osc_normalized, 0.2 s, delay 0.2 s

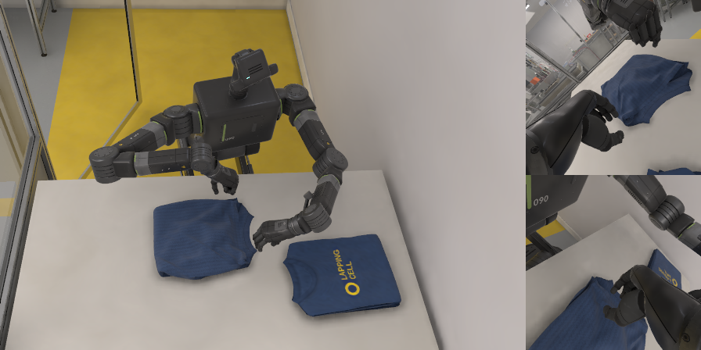R 332 -138 942, -1 -13 -99, 5 99 -13, 14, tips 15 26 124, 15 68 125, 7 43 74, -10 40 66, -21 39 60. L 567 -58 929, -6 -16 -99, 38 91 -17, 27, tips 15 -26 124, 21 -67 125, 4 -68 125, -13 -68 122, -28 -70 109. Base. Camera 1490 -526 2465, -59 27 -76, 33 94 8

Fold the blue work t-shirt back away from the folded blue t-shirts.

[0.052, -0.023, 0.000, 0.005, -0.012, -0.027, 0.64, 0.000, 0.000, 0.000, 0.000, 0.000, 0.000, 0.000, 0.000, 0.000, 0.000, 0.000, 0.000, 0.000, 0.000, 0.000, -0.038, 0.052, 0.005, 0.006, -0.012, 0.027, 0.39, 0.000, 0.000, 0.000, 0.000, 0.000, 0.000, 0.000, 0.000, 0.000, 0.000, 0.000, 0.000, 0.000, 0.000, 0.000, 0.000, 0.000, 0.000]
